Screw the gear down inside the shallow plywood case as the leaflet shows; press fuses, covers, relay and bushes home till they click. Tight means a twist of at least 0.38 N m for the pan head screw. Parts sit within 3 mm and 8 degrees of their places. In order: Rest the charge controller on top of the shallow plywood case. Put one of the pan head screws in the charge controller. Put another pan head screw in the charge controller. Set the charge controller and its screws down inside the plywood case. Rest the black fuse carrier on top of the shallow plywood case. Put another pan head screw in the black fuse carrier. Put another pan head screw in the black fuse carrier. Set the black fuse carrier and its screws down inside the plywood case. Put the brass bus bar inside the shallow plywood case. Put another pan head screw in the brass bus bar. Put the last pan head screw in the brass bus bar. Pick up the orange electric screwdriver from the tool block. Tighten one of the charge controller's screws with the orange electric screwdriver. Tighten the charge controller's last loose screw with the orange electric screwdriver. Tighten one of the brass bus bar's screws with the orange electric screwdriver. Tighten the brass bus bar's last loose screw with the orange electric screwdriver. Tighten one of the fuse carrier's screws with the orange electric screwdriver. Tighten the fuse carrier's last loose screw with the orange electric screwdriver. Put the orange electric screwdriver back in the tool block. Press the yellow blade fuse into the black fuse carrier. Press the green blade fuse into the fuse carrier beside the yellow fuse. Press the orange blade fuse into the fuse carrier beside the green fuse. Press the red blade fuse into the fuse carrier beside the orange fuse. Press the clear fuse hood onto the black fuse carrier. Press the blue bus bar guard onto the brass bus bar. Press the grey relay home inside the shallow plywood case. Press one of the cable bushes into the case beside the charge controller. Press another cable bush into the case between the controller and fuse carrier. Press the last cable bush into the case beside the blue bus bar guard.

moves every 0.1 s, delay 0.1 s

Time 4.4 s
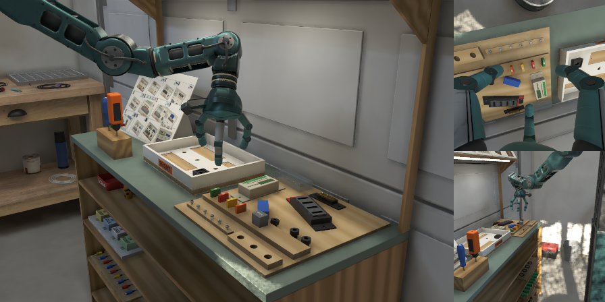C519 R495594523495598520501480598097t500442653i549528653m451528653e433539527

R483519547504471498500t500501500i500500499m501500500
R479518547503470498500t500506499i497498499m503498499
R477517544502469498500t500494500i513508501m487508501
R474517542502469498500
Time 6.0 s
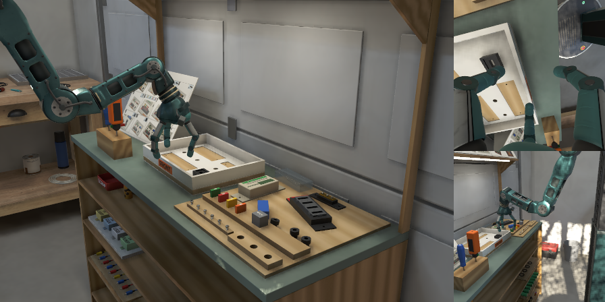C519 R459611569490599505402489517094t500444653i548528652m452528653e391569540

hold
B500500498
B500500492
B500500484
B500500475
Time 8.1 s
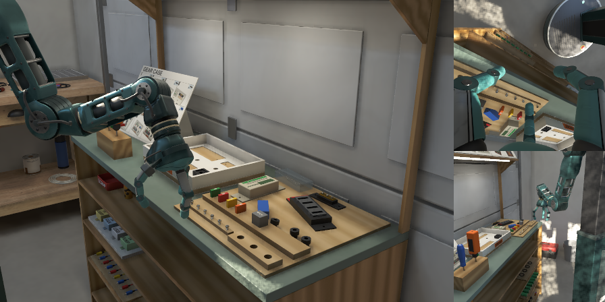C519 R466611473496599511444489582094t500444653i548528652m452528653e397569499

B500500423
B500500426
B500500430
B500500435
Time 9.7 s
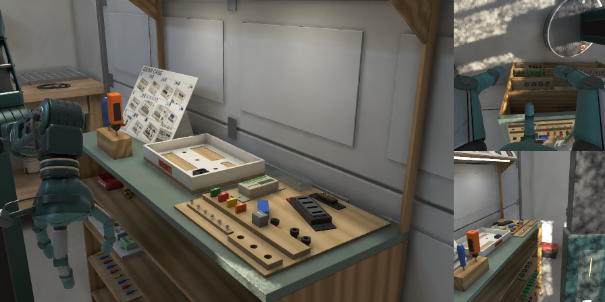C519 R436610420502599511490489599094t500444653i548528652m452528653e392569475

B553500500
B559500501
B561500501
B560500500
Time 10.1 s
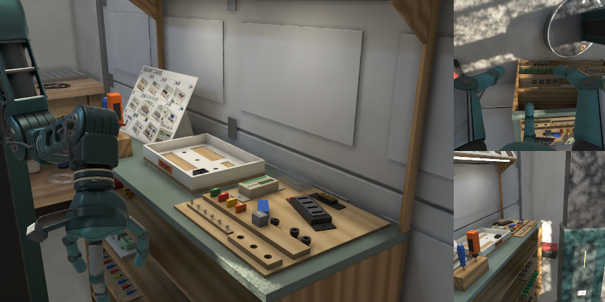C519 R457611406502599511490489599094t500444653i548528652m452528653e412569462

B554500500
B546500500
B535500500
B522500500
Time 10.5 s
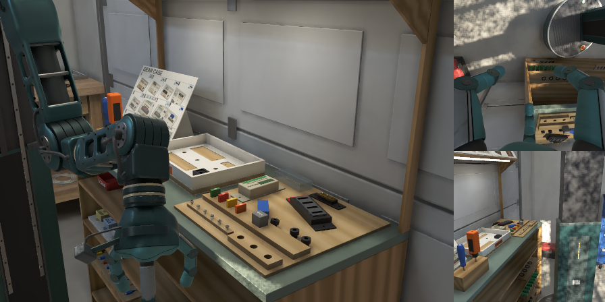C519 R475611394502599511490489599094t500444653i548528652m452528653e429569451

B508500501
B500500506
B498500513
B499500522
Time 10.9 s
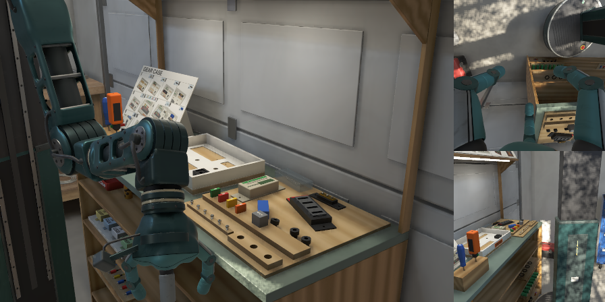C519 R479611393502599511489489599094t500444653i548528652m452528653e432569450

B500500531
R504501499 B501500540
B500500547
R500500501500499500500 B500500553
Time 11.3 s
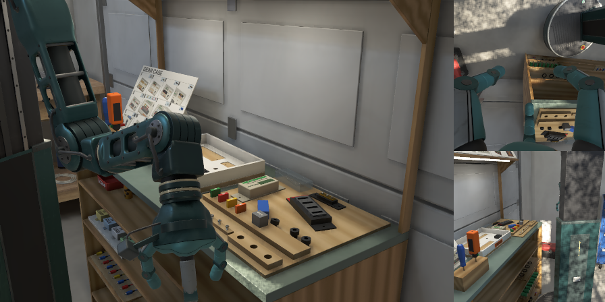C519 R488611402501599512479489597094t500444653i548528652m452528653e435569455

B500500559
B500500565
B500500570
R501500500 B500500575
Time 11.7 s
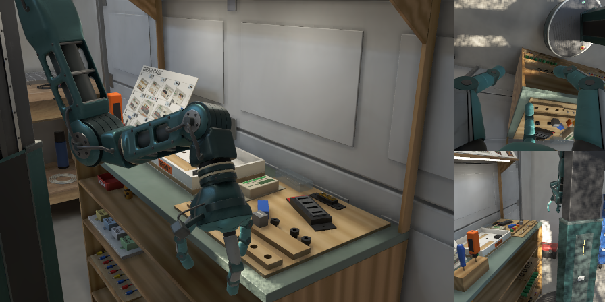C519 R500611422498599511461489591094t500444653i548528652m452528653e440569463

R501500501 B500500578
B500500581
B500500582
B500500583
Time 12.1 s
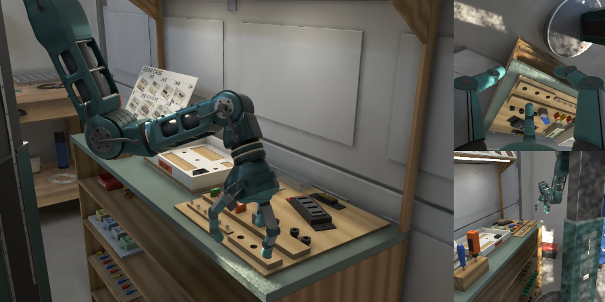C519 R512611449496599511440489579094t500444653i548528652m452528653e443569475

B500500583
B500500582
B500500580
B500500577
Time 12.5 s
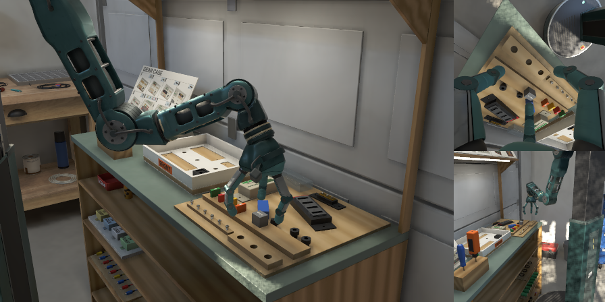C519 R517611480493599509422489562094t500444653i548528652m452528653e443569488

B500500573
B500500569
B500500564
B500500558
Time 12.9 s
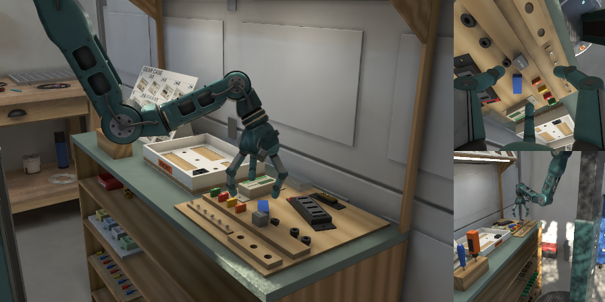C519 R515611507491599508411489544094t500444653i548528652m452528653e441569499

B500500551
R500500499 B500500544
B500500536
B500500528
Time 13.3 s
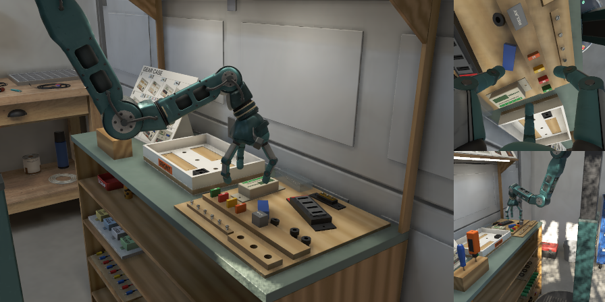C519 R510611524490599506405489530094t500444653i548528652m452528653e439569505

R501500499 B500500520
B500500511
hold
R500500499
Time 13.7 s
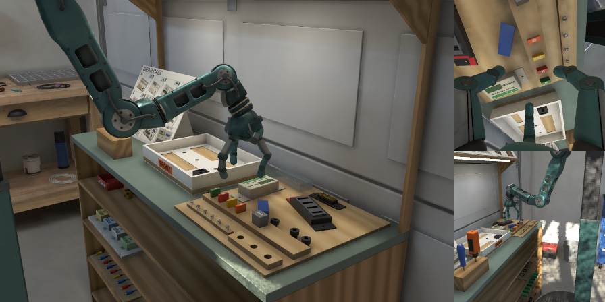C519 R508611530490599506404489525094t500444653i548528652m452528653e438569507

hold
hold
hold
R503503506499505499500
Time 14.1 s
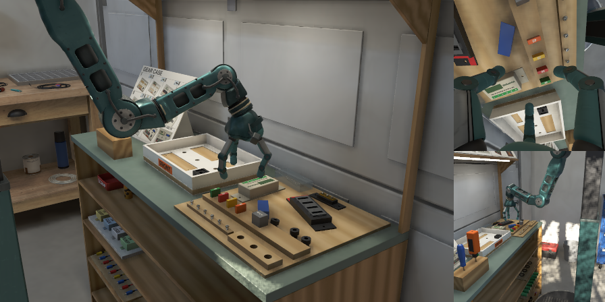C519 R508611530490599506404489526094t500444653i548528652m452528653e438569507

R507507514499511498500
R511510521499516498500
R513512525498521497500
R515514529497524497500
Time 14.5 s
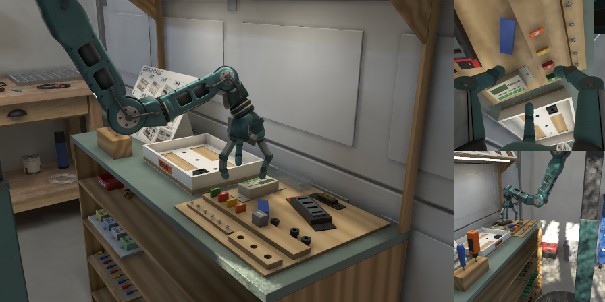C519 R512614536493600506410492543094t500444653i548528652m452528653e442566513

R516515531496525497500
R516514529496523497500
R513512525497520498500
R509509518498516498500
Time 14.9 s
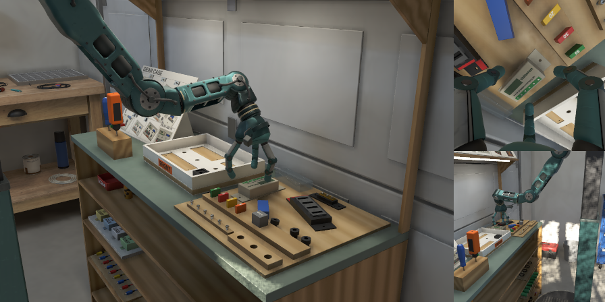C519 R518621549499600501430498572094t500444653i548528652m452528653e453555525

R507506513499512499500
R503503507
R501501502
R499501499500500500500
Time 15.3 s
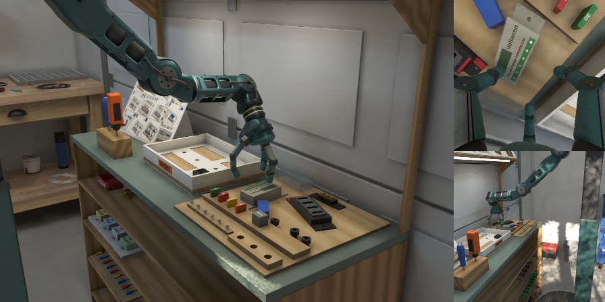C519 R521623553500600500441500581094t500444653i548528652m452528653e458549530

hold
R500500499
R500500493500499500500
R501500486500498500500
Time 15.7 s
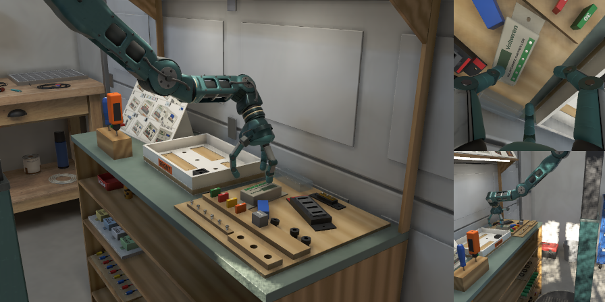C519 R521623553500600500441500581094t500444653i548528652m452528653e458550529

R501500480500497500500
R501500478500497500500
R501500481500497500500
R501499486499498499500
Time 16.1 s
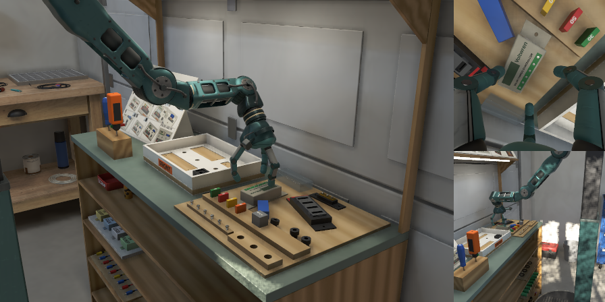C519 R521623544500600500438500578094t500444653i548528652m452528653e455556523

R500500493
R500500498500499500500
hold
R500500500500500500500
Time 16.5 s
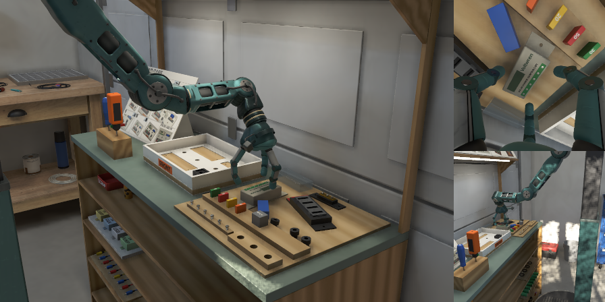C519 R521623542500600500436500577094t500444653i548528652m452528653e454557522

R500502500
R500510500
R500517500t500503500i498499500m502499500
R500518500500501500500t500508500i493496500m507496500
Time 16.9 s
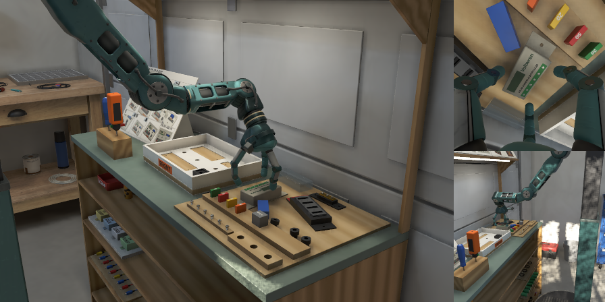C519 R521626542500600500436500577094t500444653i548528652m452528653e454556522

R501514500t500512500i490494500m510494500
R500508500500500500500t500501500i499499500m501499500
Rt500506499i493496499m507496499
Rt500512498i485491497m515492497
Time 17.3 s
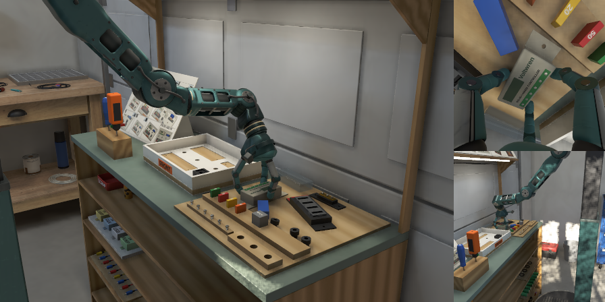C519 R521631542500600500437500577080t500452653i542524653m458524653e456555523

R500500500t500519496i477487494m523487494
Rt500518496i481489495m519489495
Rt500523495i483490495m516490495
Rt500523496i488492497m511492497
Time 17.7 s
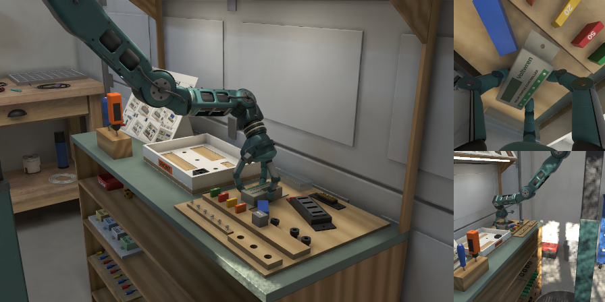C519 R521631542500600500437500577064t500451652i531518651m469518651e456555523

Ri490492497m510493497
Ri490492497m509492497
Rt500522495i491491497m508492497
R500498500i492491497m507491497
R499489500502502498500t500521496i493490498m507491498
R498479500505504495500i493490498m506490498
R495475500511509491500i493489497m506490497
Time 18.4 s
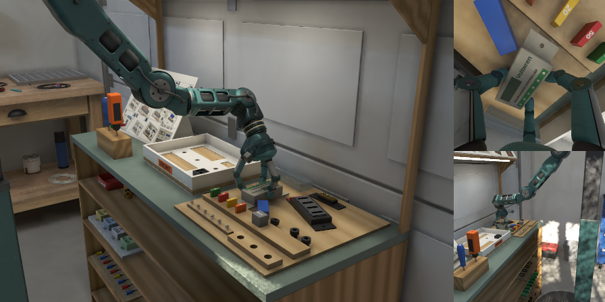C519 R521628542502600502438500579064t500451653i532518651m469518651e452558521

R491475501516514489500i494488497m505489497
R488478501519517488500i495488497m504489498
R488481502521519488500i496488497m503489498
R489485502522521489500i496488497m503489498
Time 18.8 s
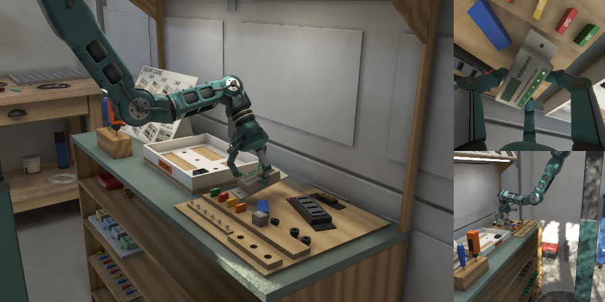C519 R518618543522595523456489589064t500451653i532518651m469518651e439568512

R489487503522521490500t500520496i497488498m502489498
R489488503522521491500t500521496i497488498m502488498
R488489503522522492500i496487498m503488498
R488490503522522493500t500522495i496487497m503487497
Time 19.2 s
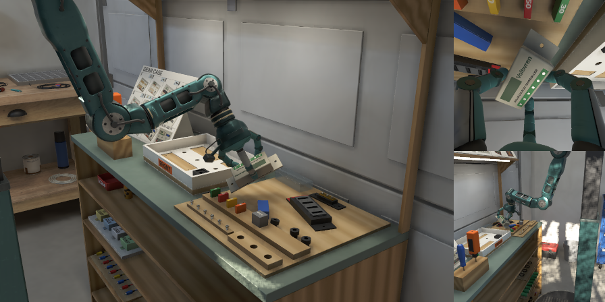C519 R514612545545579541482463591064t500451653i532518651m469518651e426572505

R488491504522522494500i496487497m503487497
R489491504522522495500i496487498m503487498
R488492504522522496500i496486498m503487498
R488493504522522497500t500523495i495486497m504486497
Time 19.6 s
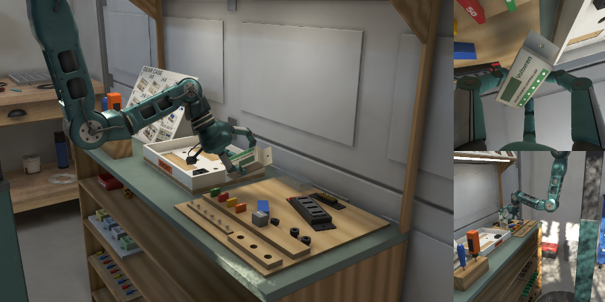C519 R509607546566560545506436576064t500451652i532518651m469518651e415574499

R488493505522522498500i495485497m504486497
R488493505522523500500i495486497m504486498
R489494504523523500500i496486497m503487498
R489494504522523501500t500522495i496486497m503487498
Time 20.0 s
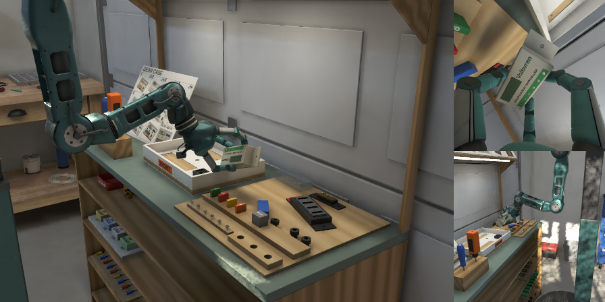C519 R504604548582545537526415546064t500451653i532518651m469518651e409575495

R489494505522523503500i496486497m503487497
R489494505522522504500i496487498m503487498
R489495505522522504500i496487498m503487498
R488495505522523505500i496486497m503487498
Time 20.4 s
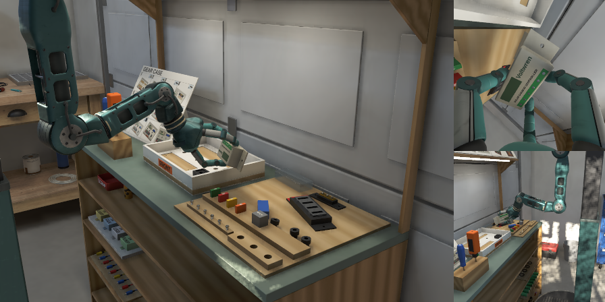C519 R500601550590538520538408505064t500451652i532518651m469518651e408575494

R488495505522522507500i496486497m503487498
R489495505521522508500i496486497m503487498
R490496505521522509500i496487498m503487498
R490497505521522510500i496487498m503487498
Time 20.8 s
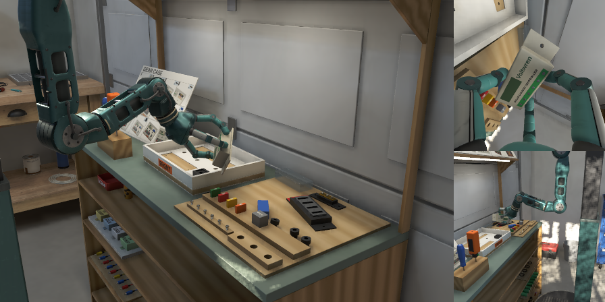C519 R495600552590545502542417462064t500451652i531518651m469518651e409575495

R490497505520522511500i496487498m503487498
R489497504519522512500i496487497m503487498
R489498504520521513500i496487497m503487498
R490499504519521515500i496487497m503487498
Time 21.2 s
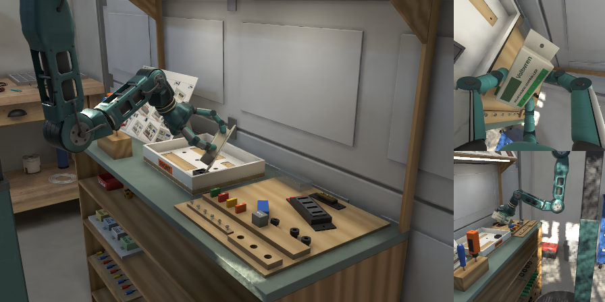C519 R490599553579560490536441427064t500451652i532518651m469518651e411575498

R490500504518521516500i496487498m503487498
R490501504518520516500i496487498m503487498
R490502504517520517500i496486497m503487498
R491503504516520519500i496486497m503487498
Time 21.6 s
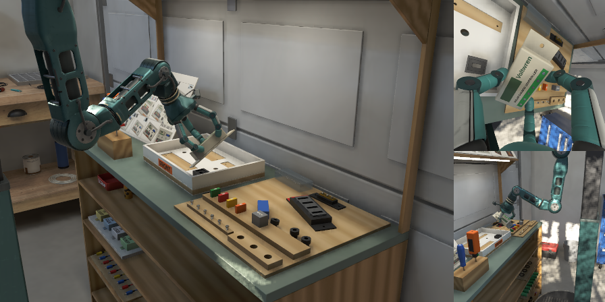C519 R485600555558580488520471406064t500451652i532518651m469518651e414574501

R491505503516519520500i496487497m503487498
R491509503514518521500i496487497m503487498
R491513503513518521500i496487498m503487498
R492518503510516521500i496487498m503487498
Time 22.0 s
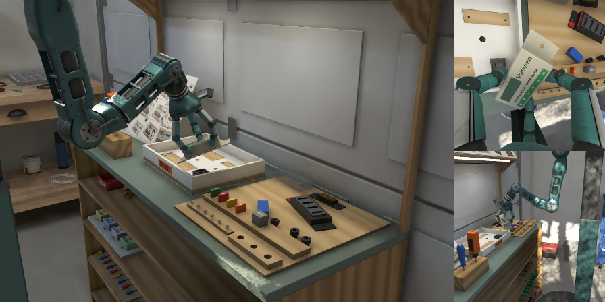C519 R480604557528596495497496400064t500451652i532518651m469518651e418574503

R494521502507513519500t500523495i496486498m503487498
R496522502504509514500i496486497m503487498
R498520501501505509500t500522495i496486497m503487498
R499512500i496487497m503487498
